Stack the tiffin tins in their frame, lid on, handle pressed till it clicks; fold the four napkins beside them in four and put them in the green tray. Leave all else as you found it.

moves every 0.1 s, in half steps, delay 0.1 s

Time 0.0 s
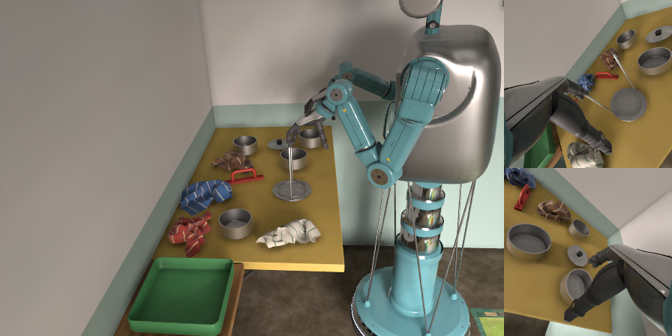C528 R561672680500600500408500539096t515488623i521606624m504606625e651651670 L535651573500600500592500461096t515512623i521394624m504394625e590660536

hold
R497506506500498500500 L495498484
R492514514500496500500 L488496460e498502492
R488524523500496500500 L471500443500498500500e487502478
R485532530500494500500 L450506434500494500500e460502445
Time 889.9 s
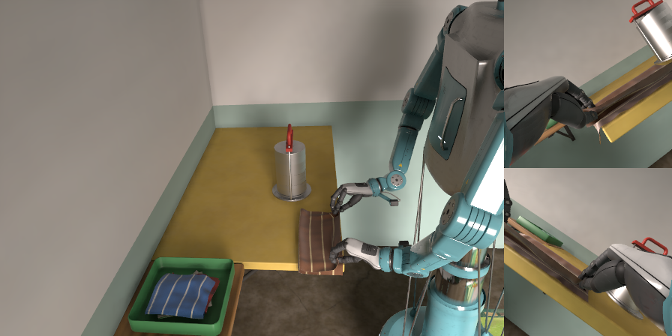C528 R555704549434573481426433502000t514542625i523549625m504548625e632632595 L545704490442572539572567482000t517459623i522445625m504448624e598628427

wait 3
Rt502516494i497490496m500496498 Lt500490497i499509497
R500498500t502510497i498495498m500499499 L500498500t499497499i499504499m500498501
Rt501498499i499505500m500507500 Lt499509501i499494500m500489501
R500498500t501489499i499511500m500512500 L500498500t499512501i500491500m500488501
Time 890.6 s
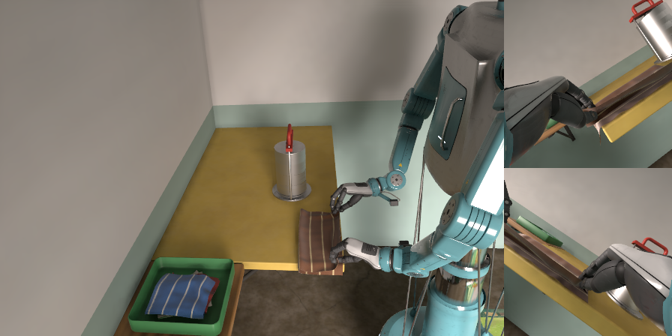C528 R555704550434573481426433502000t514541625i522550625m504548625e632632596 L545704490442572539572567482000t516459623i521445625m504447624e598628426

Rt502486499i499517500m500515500 L500498500t499513501i500489500m500489501
R502498499t502499500i499505499m500504500 Lt499504501i500497501m500498501
R509496499t500499500i500503499m500502500 L508496498t500503500i500498500m500498500
R516492500t500498500i500502500m500503500 L517492497i500499500
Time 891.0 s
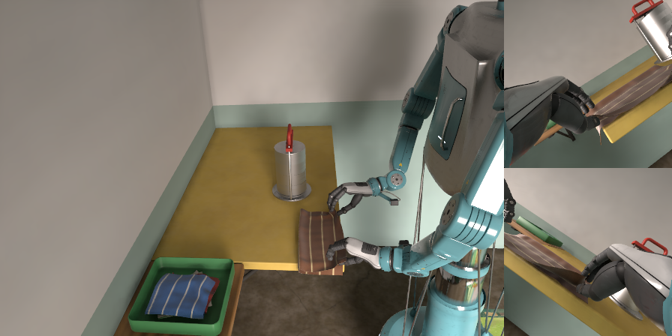C528 R555704549434573481426433502013t515532624i521561626m504560625e633632596 L545704490442572539572567482019t515470624i521436626m504436625e598628426

R524488497t500494500i500506500m500506500 L526488496m500498500
R528486497t500498500i500503500m500502500 L531486498t500502500i500498500m500498500
R530484496t500497500i500504500m500503500 L530484496
R528480497t500498500m500502500 L526478496500502500500t500503500i500497500m500497500
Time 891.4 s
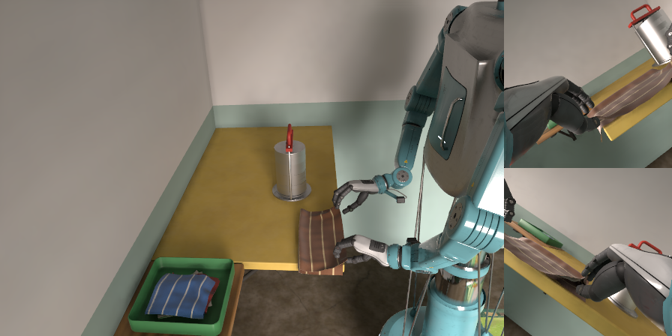C528 R560701549434573482426433502019t515530624i521564625m504564625e636631599 L551701489443572539572567482022t515472624i521435625m504435625e599627422

R529468502t500495500i500504500m500505500 L514468489500512500500t500503500i500497500m500497500
R528454509502502499500t500497500i500502500m500502500e519480540 L505460481499522503500e475460450
R523456512504504500500t500496500i500503500m500504500 L496460474498530504500t500503500i500497500m500497500
R516464516 L495468473498534504500t500503500m500497500
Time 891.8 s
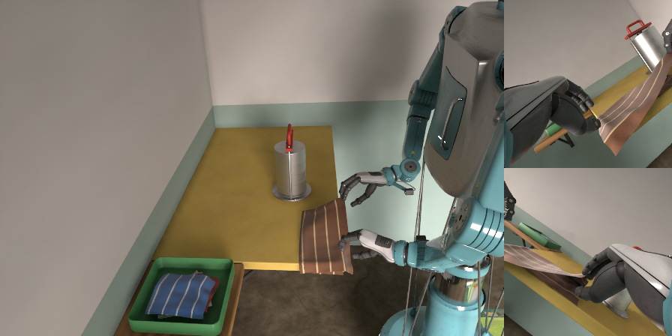C528 R566693550434573483425433502027t515526624i521568625m504568625e641628605 L553694486446572544569568474028t515475624i521432625m504432625e598622414

R513470518503502501500t500497500i500503500m500504500 L495474473500534504500i500497500
R511468519503504501500m500502500 L495476473500534504500t500503500m500498500
R511466519504504500500t500497500i500503500m500502500 L494474474498534504500i500498500m500498500
R512462521504504500500m500502500 L493474476498536504500t500503500i500498500m500497500
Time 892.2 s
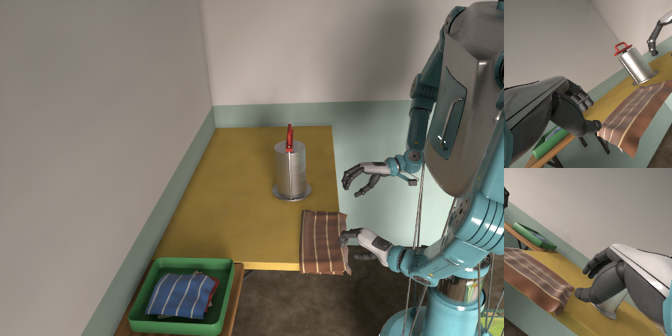C528 R569686554434574487426433503033t515523624i521571625m504571625e644625612 L553688481457571555558569457034t515478624i521429625m504429625e593613405

R512458523505504501500t500497500i500503500m500503500 L491472480499536505500i500498500
R514454527505504501500t500497500 L489472481499534505500t500503500i500497500m500498500
R514450527504504500500t500497500i500503500m500503500 L485472483500534504500m500498500
R515450529504504500500t500497500 L479472484500534504500t500503500i500497500m500498500
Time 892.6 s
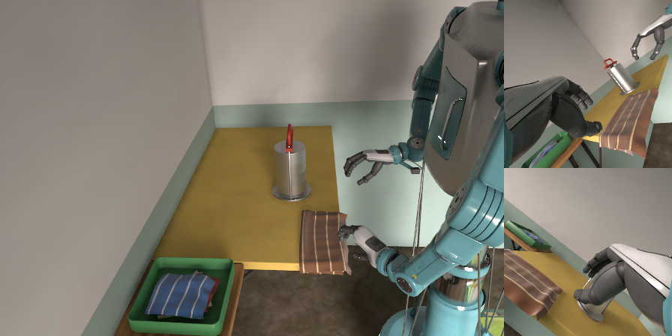C528 R572677559433574491425433502039t515520624i521574625m504574625e648620618 L551682477469570564542570443040t515481624i521426625m504426625e587604401

R513448530504504502500i500502500m500502500 L476472486499534505500m500498500
R514446531504504502500t500497500i500502500m500502500 L471474487499534505500t500503500i500498500m500498500
R514446531504504500500i500502500m500502500e507458535 L470474488500536504500i500498500m500498500e472484516
R513444534504506500500t500498500i500502500m500502500 L467474492499536505500t500502500i500498500m500498500e476492521
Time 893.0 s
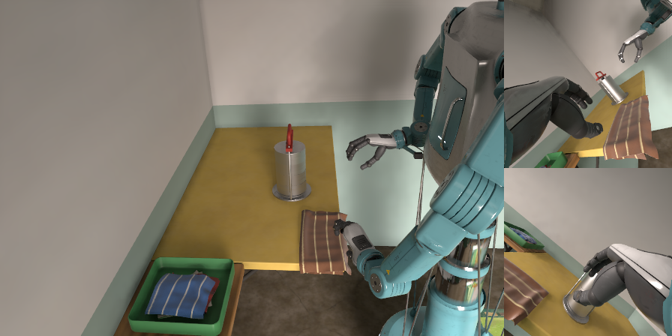C528 R575665566433574495426433502044t515517624i521576625m504577625e651612625 L546676474484570570524571434045t515483624i521423625m504423625e581598403

R511442535505506501500t500498500i500502500m500502500 L464476494500534507500m500498500
R510442536505504501500i500502500m500502500 L464478494501532506500t500502500i500498500m500498500
R508454530504502500500 L470482497500526504500
R506466522503502501500 L478486499499520503500
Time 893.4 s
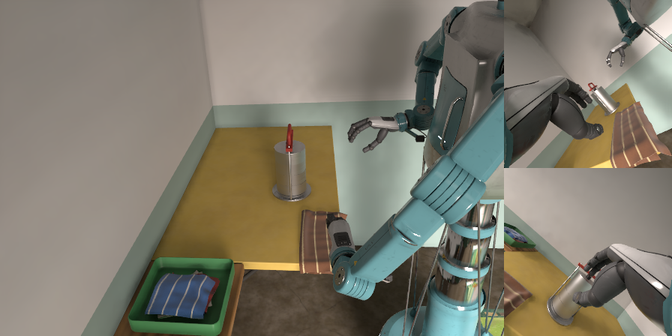C528 R578653573433574501426433502048t515515624i521579625m504579625e653602632 L539671472498569572503572431049t515485624i521421625m504421625e575597409

R503482512503502501500 L487492498
R500494504
hold
hold
R500500500
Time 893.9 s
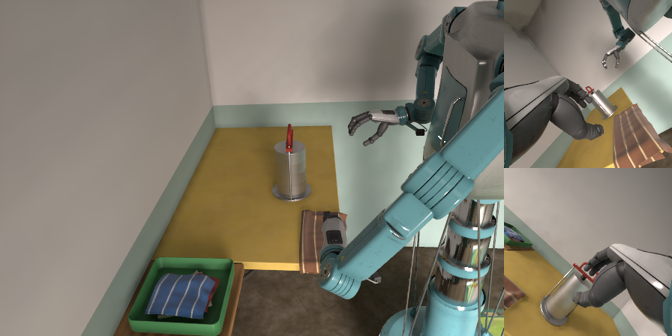C528 R578650576433574502426433502049t515515624i521579625m504579625e654597635 L537669472502569572498572431050t514486624i521421625m504421625e572597414

L501502502
R500508500e506510499 L501510502e508516490
R500522500e514526496 L500522500e514534485
R500536500e519542496 L501536497e516548484
R500546500e519550493 L499546498e514558489
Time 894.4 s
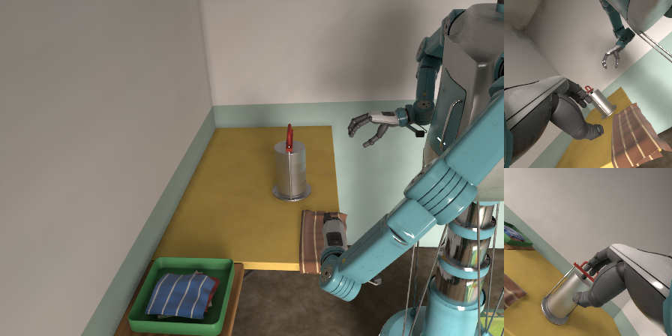C528 R578652576433574502426433502049t515515624i521579625m504579625e655600634 L538672472502569572498572431050t514486624i521421625m504421625e574601412

R500552500e518554492 L500552500e511564496
R500550500e515550494 L500550500e510560497
R500544500e511546496 L500544500e506552494
R500542500499500498500e510544497 L499540498e505548492
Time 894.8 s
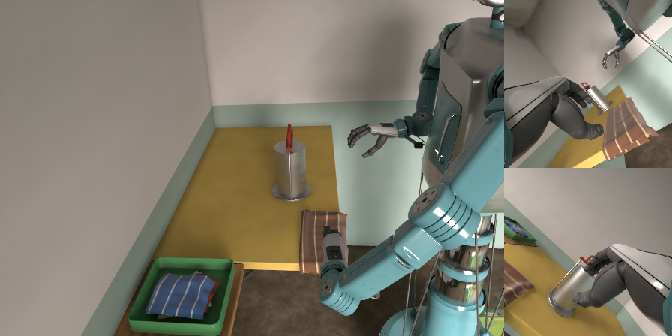C528 R578662576433574502426433502049t515515624i521579625m504579625e659611633 L538683472502569572498572431050t514486624i521421625m504421625e576614411

R500540500e508542498 L500540500e504546491
R500538500e508542498 L500540500e504546491
R500540500e507544496 L500540500e504546491
R500538500e509544495 L500538500e506546490
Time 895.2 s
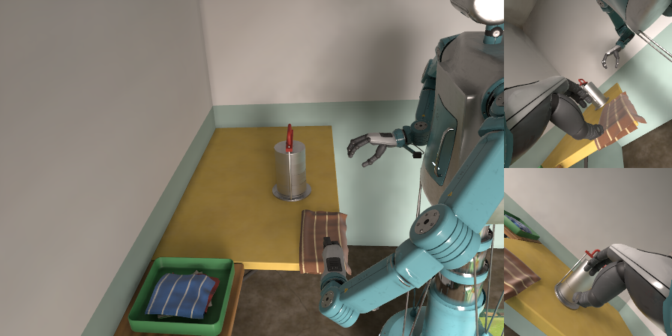C528 R578671576434575502425434502049t515515624i521579625m504579625e661620632 L537691472502569572498572431050t514486624i521421625m504421625e577624409

R500538500e510544494 L498538501e506546490
R502536499e513544495 L498536501e507546489
R500528500e512540497 L500528500e509542481
R500514500499500503500e515524494 Le510526485
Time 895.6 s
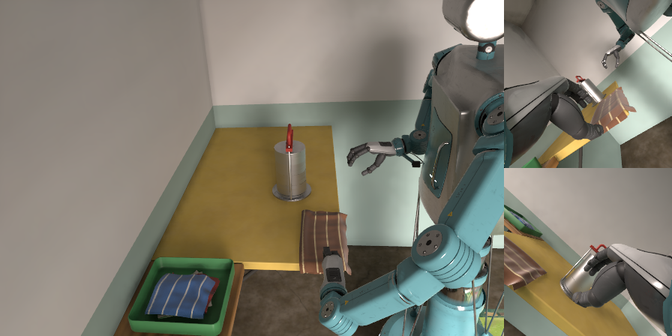C528 R578680576434575502425434502049t515515624i521579625m504579625e663629631 L537700472502570572498572431050t514486624i521421625m504421625e578634407

Re512510493
hold
hold
hold
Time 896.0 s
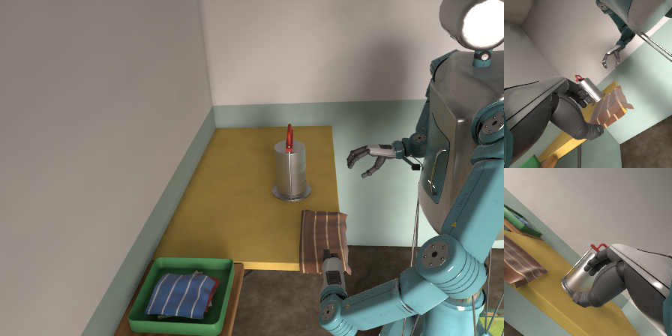C528 R578681576433574502426433502049t515515624i521579625m504579625e666632630 L537701472502570572498572431050t514486624i521421625m504421625e580637404

L495510512504496500500t501501500i500499500m500499500
L491518524510492501500t501503500i500498500m500498500
L486526536514490501500t500504500i500496500m500496500
L486530543517488501500t500502500i500498500m500498500
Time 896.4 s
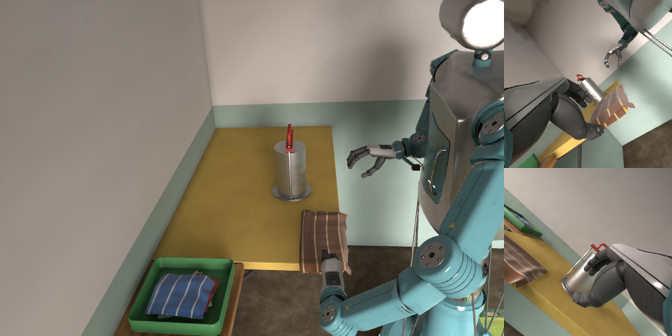C528 R578681576433574502426433502049t515515624i521579625m504579625e666632630 L536703475500567574500574433052t515487624i521420625m504420625e580640407

L490532546517488501500t500505500i500495500m500495500
L493530544515488503500t500502500i500498500m500498500
L495528538514490501500t500507500i500493500m500493500
L497526534513494502500t500502500i500498500m500498500
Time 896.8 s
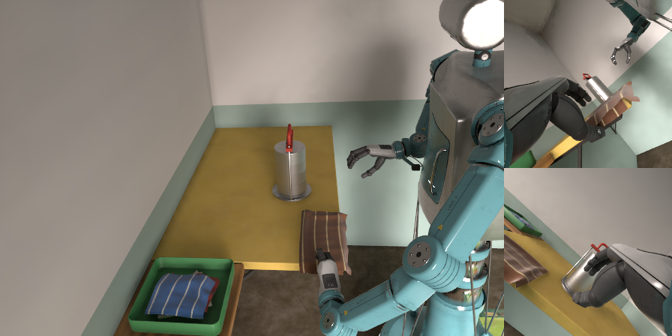C528 R578681576433574502426433502049t515515624i521579625m504579625e666632630 L534709484493557582505582443060t515491624i521415625m504415625e580650421

L500518532507496500500t500505500i500495500m500495500
L502508531503498501500
L502504527
L503500524t500497500i500503500m500503500
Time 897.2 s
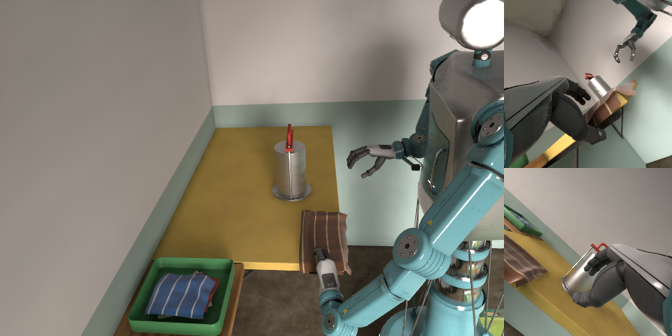C528 R578681576433574502426433502049t515515624i521579625m504579625e666632630 L534712492490551585506586449069t515495624i521411626m504411625e579654434

L502496515t500494500i500503500m500502500
L502492503497502499500t500497500i500501500
L501492495493508500500t500494500i500505500m500505500
L498490489488514500500t500493500i500508500m500508500
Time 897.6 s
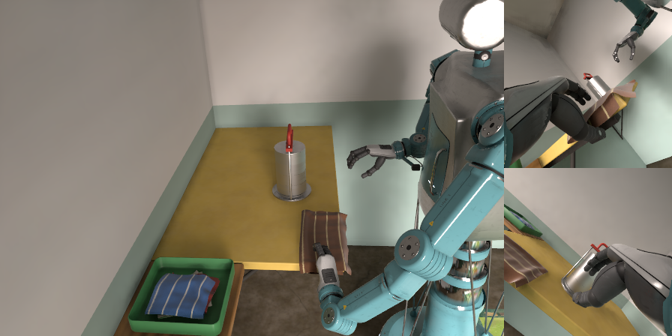C528 R578681576433574502426433502049t515515624i521579625m504579625e666632630 L534712495490552585506585448064t515492624i521413625m504412625e580654432

L497490488487516498500t500490500i500512500m500512500
L499492487487514498500t500494500i500511500m500512500
L501492490488514500500t500491500i500511500m500512500
L500490496488514500500t500490500i500506500m500505500
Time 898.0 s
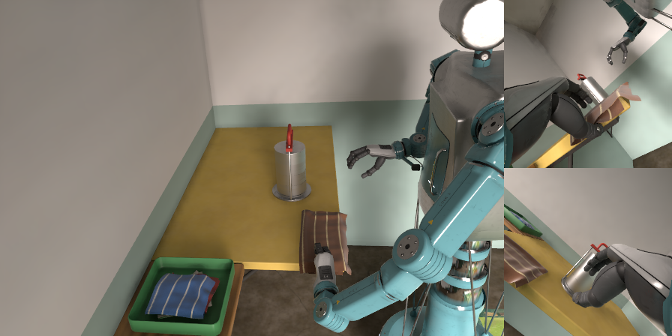C528 R578681576433574502426433502049t515515624i521579625m504579625e666632630 L534710492499559580500580441045t515484624i521423626m504423625e577650427

L500492500491510501500t500491500i500506500m500505500
L501494502496506500500t500501500i500503500m500502500
Lt500496499i500507499m500505499
Lt500498500i500502500m500502500
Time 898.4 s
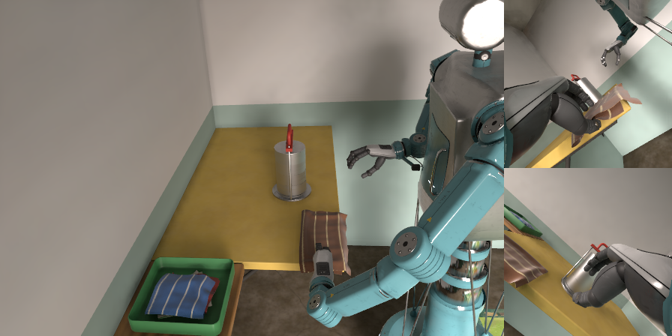C528 R578681576433574502426433502049t515515624i521579625m504579625e666632630 L535709492505564576495576436029t515475624i521431626m504431625e574647425

Lt500494499i500503499m500501499
Lt500500501i500498500m500500501
Lt500499500i500502500m500501500
Lt500501501i500498501m500500501
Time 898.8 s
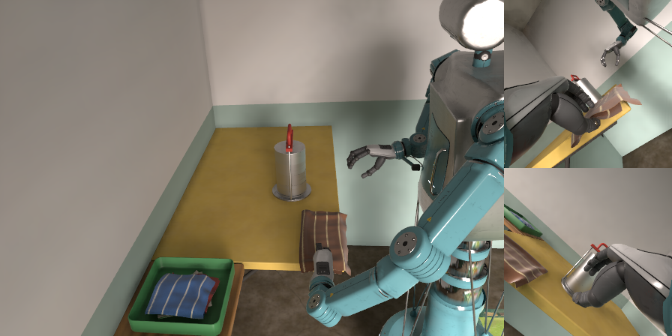C528 R578681576433574502426433502049t515515624i521579625m504579625e666632630 L535708492505564576495576436023t515472624i521435625m504433625e574647425

hold
hold
hold
L499502498t500495500i500505500m500505500
Lt500495499i500503499m500502499
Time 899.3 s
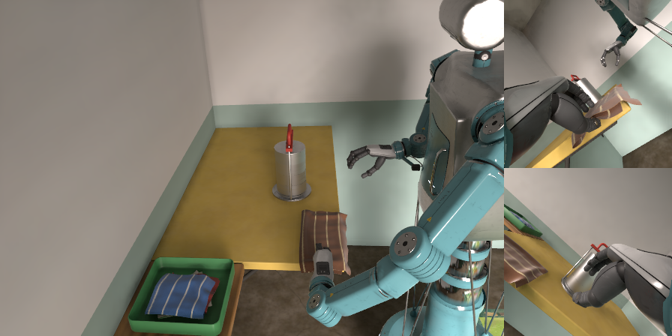C528 R578681576433574502426433502049t515515624i521579625m504579625e666632630 L535708492505564576495577436025t515473625i521433626m504433626e574647425

L500504496t501490497i499507498m500504498
L500504496t500495500i500505500m500505500
L500504496m500504500
Lm500504501
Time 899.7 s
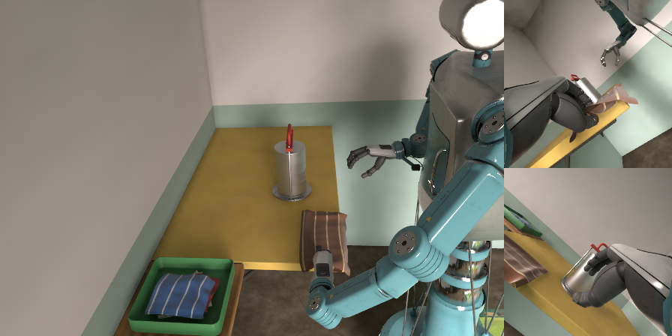C528 R578681576433574502426433502049t515515624i521579625m504579625e666632630 L535709491505564576495577436011t516466624i521440625m504438625e574647426

Lt500496500i500505500m500505500
Lt500495500i500506500m500505500
Lt500494500i500506500m500505500
Lt500494500i500507500m500506500
